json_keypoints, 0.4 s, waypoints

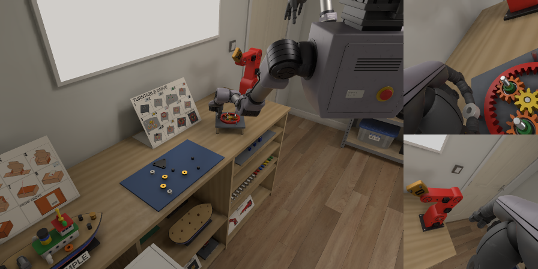R 622 38 644, 0 0 -100, 100 0 0, 96, tips 15 -12 123, 26 105 124, 5 106 125, -16 106 122, -40 102 103. L 651 382 81, 3 1 -100, -97 -22 -3, 8, tips 16 -30 108, 22 -60 110, 5 -45 63, -12 -42 56, -28 -39 51. Base. Camera -810 491 891, 84 -1 -54, -1 -100 0
{"right": {"points": [621.7, 38.1, 764.5, 563.7, 38.1, 644.5, 679.7, 38.1, 644.5], "thumb": [15.0, -12.0, 123.1], "index": [25.9, 105.4, 124.4], "middle": [5.0, 106.3, 125.3], "ring": [-16.1, 106.2, 121.7], "little": [-39.7, 102.0, 103.2]}, "left": {"points": [647.3, 380.3, 200.5, 637.6, 378.5, 80.1, 664.8, 384.7, 81.1], "thumb": [15.7, -29.7, 108.0], "index": [22.1, -60.3, 109.6], "middle": [5.0, -44.8, 62.9], "ring": [-11.7, -42.1, 56.1], "little": [-27.5, -39.2, 51.1]}, "base": [0.0, 0.0, 0.000]}

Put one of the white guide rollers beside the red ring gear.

{"right": {"points": [621.7, 38.1, 764.5, 563.7, 38.2, 644.5, 679.7, 38.2, 644.5]}, "left": {"points": [647.0, 380.2, 193.1, 641.3, 379.3, 72.8, 660.8, 383.8, 73.5], "thumb": [16.9, -35.8, 105.9], "index": [21.1, -54.6, 106.8], "middle": [5.0, -44.8, 62.8], "ring": [-11.6, -42.2, 56.1], "little": [-27.3, -39.3, 51.1]}}
